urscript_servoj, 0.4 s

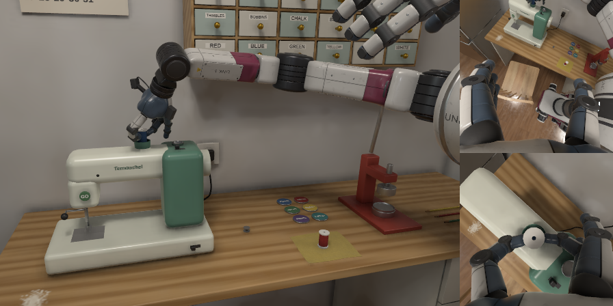R joints 103 53 85 61 68 79 -37, 688 -572 308, 33 -38 -86, -69 -72 6, 24, tips 0 -25 129, 23 77 145, 0 17 131, -23 78 145. L joints 147 48 76 110 -38 -57 83, 431 52 577, 21 -70 -68, -93 -35 8, 126, tips 0 76 145, 23 -74 147, 0 -74 147, -23 -74 147. Torso joints 224. Camera 716 391 555, -26 -92 -30, -96 27 1
servoj([1.7950, 0.9281, 1.4888, 1.0727, 1.1841, 1.3713, -0.6544]) # right
rq_move(207) # right
set_thumb([0.000, -0.025, 0.129]) # right
set_index([0.023, 0.077, 0.145]) # right
set_middle([0.000, 0.017, 0.131]) # right
set_ring([-0.023, 0.078, 0.145]) # right
servoj([2.5736, 0.8348, 1.3225, 1.9214, -0.6652, -0.9872, 1.4527]) # left
rq_move(0) # left
set_thumb([0.000, 0.076, 0.145]) # left
set_index([0.023, -0.074, 0.147]) # left
set_middle([0.000, -0.074, 0.147]) # left
set_ring([-0.023, -0.074, 0.147]) # left
set_torso([0.224])

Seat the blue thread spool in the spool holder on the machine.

servoj([1.7942, 0.9295, 1.4878, 1.0768, 1.1832, 1.3722, -0.6527]) # right
rq_move(175) # right
set_thumb([0.000, -0.034, 0.130]) # right
set_index([0.023, 0.085, 0.142]) # right
set_middle([0.000, 0.028, 0.131]) # right
set_ring([-0.023, 0.085, 0.141]) # right
servoj([2.5745, 0.8354, 1.3229, 1.9218, -0.6650, -0.9877, 1.4530]) # left
